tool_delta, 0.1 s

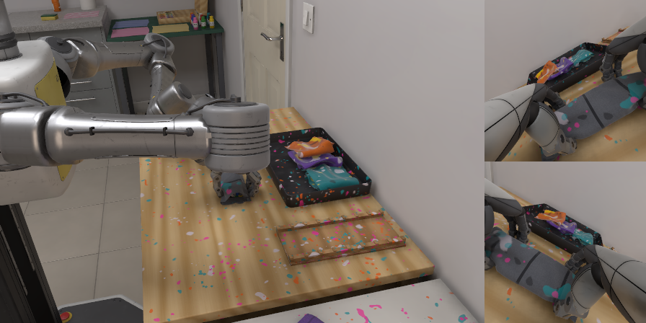R -47 610 929, -2 99 16, 97 -1 22, 60, tips 13 16 134, 24 89 136, 6 94 135, -11 93 131. L -78 610 1065, 5 99 -15, -97 2 -22, 57, tips 13 -18 134, 24 -88 136, 7 -94 135, -11 -93 132. Base. Camera 1427, -2 49 87, 100 4 0

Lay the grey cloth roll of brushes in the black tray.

R499501503500500500494t499501499i500498499m500495500r500492500 L500500502500500500483t499495500i500504499m500507500r500506500 B500500500
